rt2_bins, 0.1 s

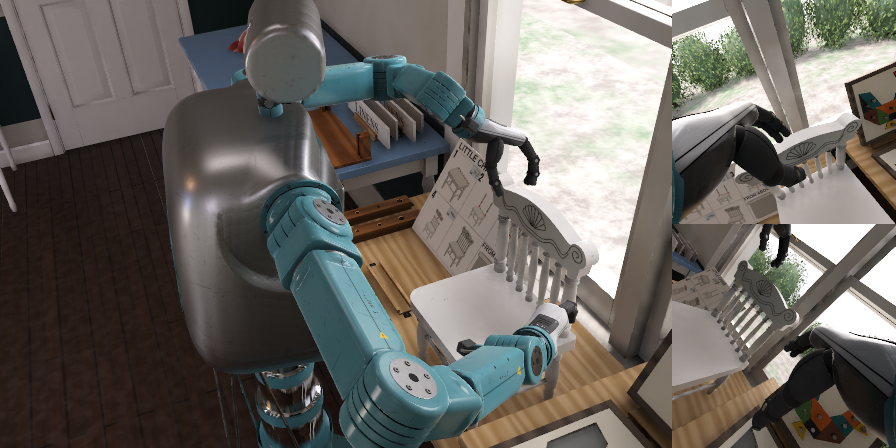R 415 -299 362, 34 25 -91, 73 54 42, 96, tips 15 -12 123, 21 106 124, 4 106 125. L 479 -23 497, 9 -39 -92, -99 -16 -3, 52, tips 15 -13 124, 23 -80 125, 6 -80 125. Base. Camera -70 -994 1216, 16 79 -59, 97 -25 -7

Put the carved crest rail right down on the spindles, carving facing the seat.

0 128 128 128 128 128 128 0 128 128 128 128 128 128 128 128 128 122 130 128 128 128 128 116 128 128 128 128 128 128 128 128 128 128 128 128
